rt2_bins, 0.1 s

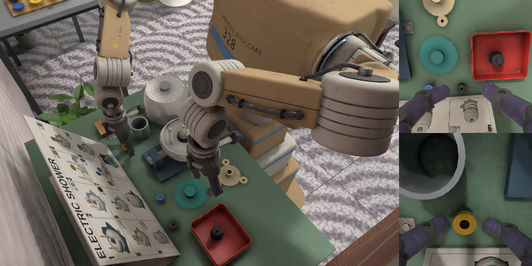R 451 -106 25, 0 0 -100, 1 100 0, 39, tips 0 -28 146, 0 27 146. L 370 202 186, 0 0 -100, 0 100 0, 34, tips 0 26 146, 0 -25 146. Base. Camera 565 477 831, -33 -49 -80, -83 56 0

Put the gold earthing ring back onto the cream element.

0 128 128 128 128 128 128 181 128 130 128 128 126 128 128 128 128 128 128 128 186 128 128 128 128 128 128 128 128 128
